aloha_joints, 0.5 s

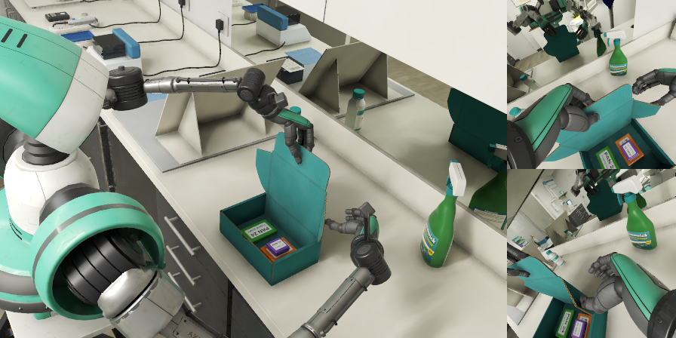R joints 35 39 -25 81 98 -49 24, 586 -151 173, -5 93 -37, 100 2 -8, 50, tips 15 16 124, 21 81 125, 4 81 125, -13 82 122, -27 83 110. L joints 85 30 -74 87 66 -66 58, 580 7 253, -4 -32 -95, -99 11 1, 0, tips 19 -43 124, 24 -55 125, 3 -52 125, -12 -50 122, -27 -50 110. Torso joints 361. Base. Camera -128 -782 956, 48 66 -58, 83 -56 5
[1.487, 0.528, -1.285, 1.526, 1.150, -1.157, 1.004, 0.00, 0.019, -0.043, 0.124, 0.024, -0.055, 0.125, 0.003, -0.052, 0.125, -0.012, -0.050, 0.122, -0.027, -0.050, 0.110, 0.611, 0.681, -0.440, 1.416, 1.718, -0.862, 0.423, 0.52, 0.015, 0.016, 0.124, 0.021, 0.081, 0.125, 0.004, 0.081, 0.125, -0.013, 0.082, 0.122, -0.027, 0.083, 0.110, 0.361, 0.000, 0.000, 0.000]

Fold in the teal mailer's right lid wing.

[1.472, 0.514, -1.302, 1.510, 1.141, -1.152, 1.008, 0.00, 0.020, -0.076, 0.106, 0.020, -0.039, 0.117, 0.005, -0.042, 0.120, -0.011, -0.044, 0.119, -0.027, -0.050, 0.110, 0.578, 0.703, -0.518, 1.564, 1.640, -0.756, 0.565, 0.53, 0.015, 0.015, 0.124, 0.021, 0.078, 0.125, 0.004, 0.078, 0.125, -0.013, 0.079, 0.122, -0.027, 0.082, 0.110, 0.360, 0.000, 0.000, 0.000]
